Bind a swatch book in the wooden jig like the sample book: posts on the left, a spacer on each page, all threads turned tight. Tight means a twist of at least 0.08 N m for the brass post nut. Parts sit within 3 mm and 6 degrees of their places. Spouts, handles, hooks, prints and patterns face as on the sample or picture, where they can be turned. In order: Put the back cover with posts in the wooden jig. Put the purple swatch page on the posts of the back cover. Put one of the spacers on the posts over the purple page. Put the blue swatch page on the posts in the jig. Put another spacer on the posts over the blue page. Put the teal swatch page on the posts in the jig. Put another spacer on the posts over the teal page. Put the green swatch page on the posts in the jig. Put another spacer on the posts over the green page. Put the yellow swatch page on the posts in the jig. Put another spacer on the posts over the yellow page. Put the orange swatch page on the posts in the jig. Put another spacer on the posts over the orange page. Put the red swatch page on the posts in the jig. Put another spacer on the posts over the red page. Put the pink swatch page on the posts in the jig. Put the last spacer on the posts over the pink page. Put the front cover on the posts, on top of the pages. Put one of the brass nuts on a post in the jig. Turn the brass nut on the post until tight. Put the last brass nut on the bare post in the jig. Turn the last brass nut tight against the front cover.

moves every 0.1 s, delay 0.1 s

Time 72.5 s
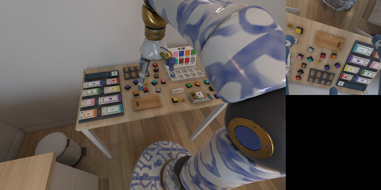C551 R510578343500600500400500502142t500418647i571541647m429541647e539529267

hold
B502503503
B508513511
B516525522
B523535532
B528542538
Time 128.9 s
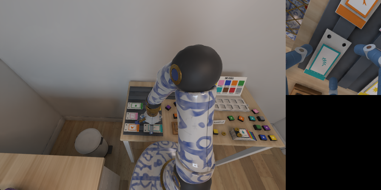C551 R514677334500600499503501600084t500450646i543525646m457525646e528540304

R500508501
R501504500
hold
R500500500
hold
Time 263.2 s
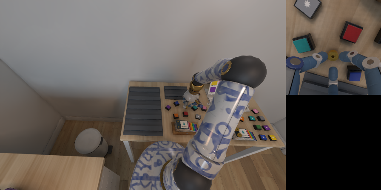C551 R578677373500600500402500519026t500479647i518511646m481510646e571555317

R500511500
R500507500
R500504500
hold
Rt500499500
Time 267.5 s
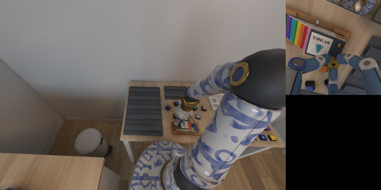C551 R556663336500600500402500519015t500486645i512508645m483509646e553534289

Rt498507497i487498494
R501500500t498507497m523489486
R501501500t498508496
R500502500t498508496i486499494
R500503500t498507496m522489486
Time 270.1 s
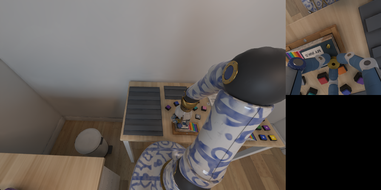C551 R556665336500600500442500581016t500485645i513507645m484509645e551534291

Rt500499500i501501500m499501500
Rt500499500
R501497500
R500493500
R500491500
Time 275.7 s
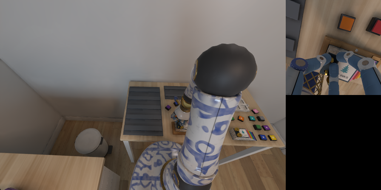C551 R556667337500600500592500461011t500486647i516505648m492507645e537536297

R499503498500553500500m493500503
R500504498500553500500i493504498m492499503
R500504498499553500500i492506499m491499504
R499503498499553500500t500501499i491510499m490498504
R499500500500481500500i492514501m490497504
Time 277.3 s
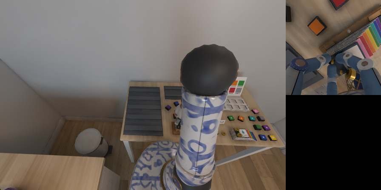C551 R557666338500600500538500408013t500486647i512507647m485506648e532537297

Rm501503500
hold
Rm502502500
R500500500500500500500
Rm502501500
Rm502500499
hold
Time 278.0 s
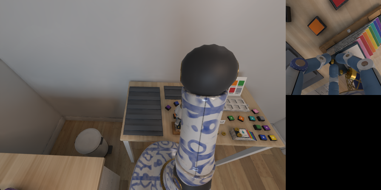C551 R557666338500600500539500408012t500486647i512507647m488509648e532537297

Rt500496500i504502500m497501499
Rt500492500i507504500m493503500
Rm494502500
Rt500496500
hold
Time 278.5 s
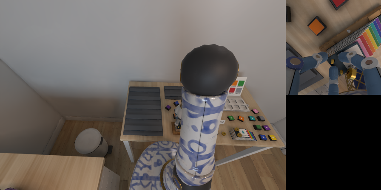C551 R557666338500600500539500408026t500479647i518511647m482510647e532537297

hold
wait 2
R500496499500499500500
R499489498500498500500
R498486498
R499491499
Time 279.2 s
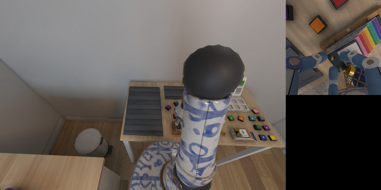C551 R556662337500600501540501408026t500479647i518511647m482510647e533535293

hold
R500500500
hold
R500500500500491500500t500504500i496497500m504497500
R500500500500470500500t500505500i495497500m505497500
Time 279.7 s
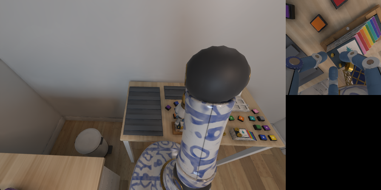C551 R556662337500600500545500411025t500479647i518510647m483510647e533534292

R500500500500454500500t500505500m505497500
R500500500500448500500t500505500i496498500m504498500
R500500500501446500500t500506498i491495496m509495496
R500499500501446500500t500501500i499499500m501500500
R500499500500446499500t500500501i500500501
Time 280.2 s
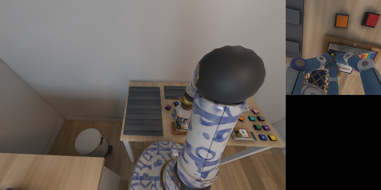C551 R556662337500600501599500488006t500488646i509505645m491505645e538534291

R500500500500447499500t500499501i502501501
R500500500500447500500
R501500500499448500500
R501500500499447500500
R500500500500446500500
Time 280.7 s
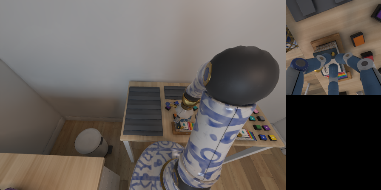C551 R556662337500600500562500579010t500487647i511506646m488507647e542533290

R500500500500447500500
R500500500500447500500
R500500500500446500500
R500499500500447499500
R500499500500447499500
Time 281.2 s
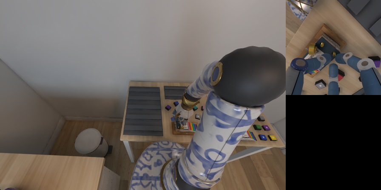C551 R556662337500600501465499594010t500487647i511506646m488507647e545533289

R500500500500446500500
R500500500500446500500
R500500500500447500500
R500500500500446500500
R500500500500446499500
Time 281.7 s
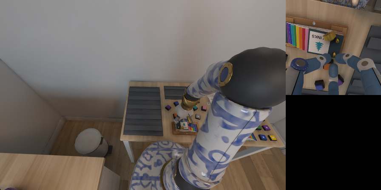C551 R556662337500600501401499517010t500487647i511506646m488507647e548533289

R500500500500447499500
R500500500500446500500
R500500500500447500500
R500500500500447499500
R500502500500455499500
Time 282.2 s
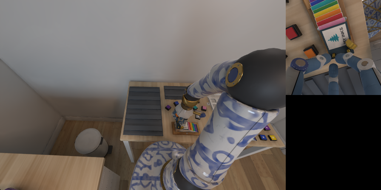C551 R556662337500600501434501425010t500487647i511506646m488507647e551533288

R500506500500476500500
R500507500
R500504499
hold
R500500500500500500500
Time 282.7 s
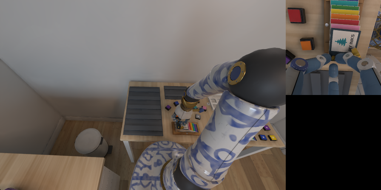C551 R556664337500600501452501412010t500487647i511506646m488507647e553534290

hold
R500500500500509500500
R500502500500529500500
R500503500500546500500
R500503500500552500500
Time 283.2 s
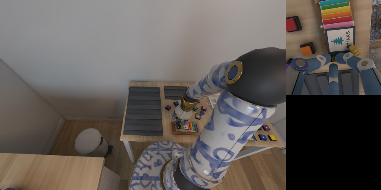C551 R556665337500600501421500438010t500487647i511506646m488507647e552534291

R500503500500553500500
R500504500500553501500
R500504500500552501500
R500503500500552500500
R500503500500553500500
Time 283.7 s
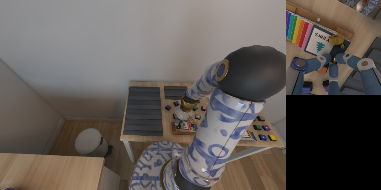C551 R556667337500600501406500534010t500487646i511506646m489507647e548535294

R500504499500553500500
R500503499500553500500t500498501i501501501
R499503500500553501500t500496502i501502501
R500503500500552501500
R500503500500552500500t500495503i500504502
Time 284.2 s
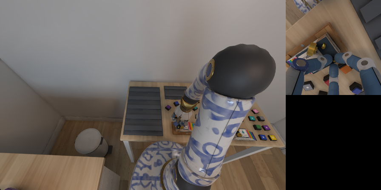C551 R556667337500600501479499598010t500489645i512504646m488509647e544535295

R499503499500553500500m500497499
R500504499500553501500t500494503i500505502m500495499
R500504498500553501500m500494499
R499504498500553500500t500494503m499492499
R500500500500486500500t500494503i502504502m496489499
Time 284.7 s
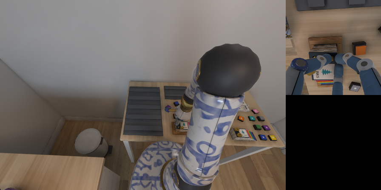C551 R556667337500600501572499570013t500487646i511508647m495516645e538536296

Ri501499500m493488500
Ri500498499m496496500
Rm498500501
Rm500502501
R500500500500500500500t500497501m500502501
hold
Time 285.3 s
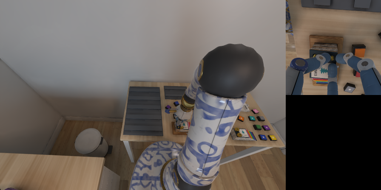C551 R557666338500600501547499588012t500485647i511507647m488506646e541535295

Rt500498501
Rt500499500
R500500500500500500500
Rt500499500
Rt500501500
hold
Rt500499500i502501500m499501500
Rt500493499i507503500m494504500
Rt500492499i507503500
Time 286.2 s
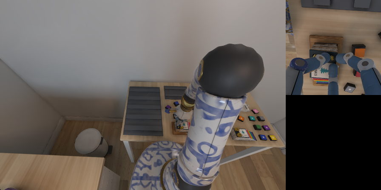C551 R556666338500600501547499588016t500483647i513508647m487507647e541535295

Rt500495499m495503500
Rt500499500
Rt500501500
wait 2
R500499500
R500493499500499500500
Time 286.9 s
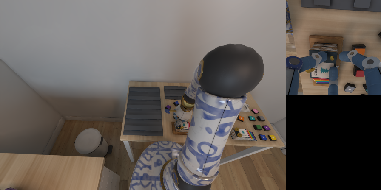C551 R556666338500600501547499588026t500479646i518510647m482510647e541535295

R499485498
R499487498
R500495499
hold
hold
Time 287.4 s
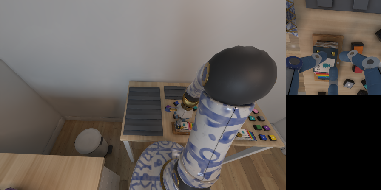C551 R556662337500600501546499589026t500479646i518510647m482510647e541533290

R500494500t500498500i502501500m498501500
R500488500t500495500i504503500m495503500
R501488497500496500500i504503500
R501492495500492500500i503502500
R502496494499488500500
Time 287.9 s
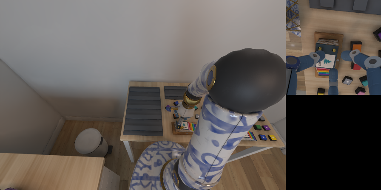C551 R557657336500600501541499591036t500474646i522513647m477513647e541532285

R502499493499484500500
R502501492499483500500
R502501492499483500500
R502501493499483499500
R502501493499483499500
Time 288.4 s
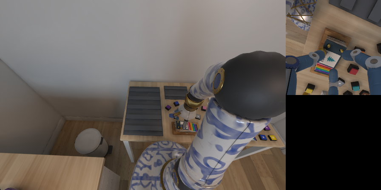C551 R558657332500600499510501600037t500474646i523513647m477513647e542531283

R502500493498483500500
R502500492498483500500
R502501493499484500500
R502501493499483500500
R502501493499483500500
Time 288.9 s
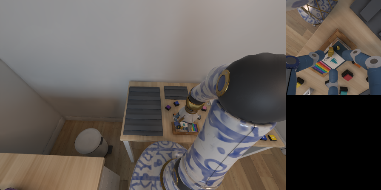C551 R559658328501600497477503597037t500474646i523513647m477513647e543531281

R502501492499483500500
R502500492499484500500
R502500493499485499500
R501500496499491499500
hold
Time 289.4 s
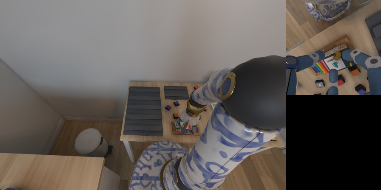C551 R560658324503600496452505588037t500474646i523513647m477513647e543530279

R500500500500500500500
hold
R500501500
R501504500500500501500
R502508500500499501500
R502510500
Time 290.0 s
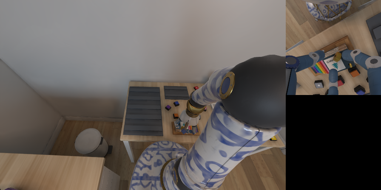C551 R560659324502600496452504587037t500474646i523513647m477513647e544531280

R501510500
R500509500
R500508500
R500507500
R500505500
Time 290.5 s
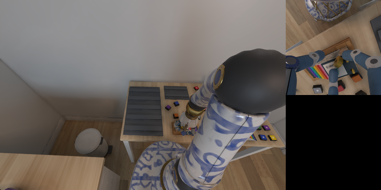C551 R561665324502600496451504587037t500474646i523513647m477513647e544532287

R500502500
R500501500
hold
hold
Rt500502500i498498500m503499500
R500500501t500508500i496497500m505497500
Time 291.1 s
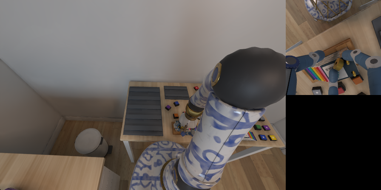C551 R561666324502600496451504587036t500474646i523513647m477513647e544533288

Rt500507500i496497500
Ri495498500m505497500
Rt500504500i495498500m505497500
Rt500501500i499500500m501499500
Rt500503499i495498498m505497498
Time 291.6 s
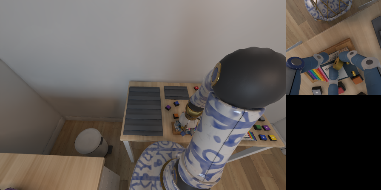C551 R561666324502600496451504587022t500482646i518510647m483509647e544533288

Rt500504498i493496496m507497496
Rt500505498i492496496m508496496
hold
hold
Ri493498498
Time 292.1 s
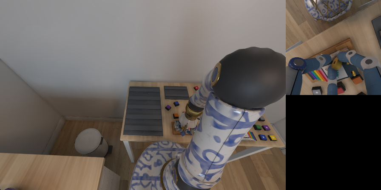C551 R561666324502600496451504587016t500487644i517507646m484507646e544533288

R500499500
R500497500
R501493500
R500490500
R500488500
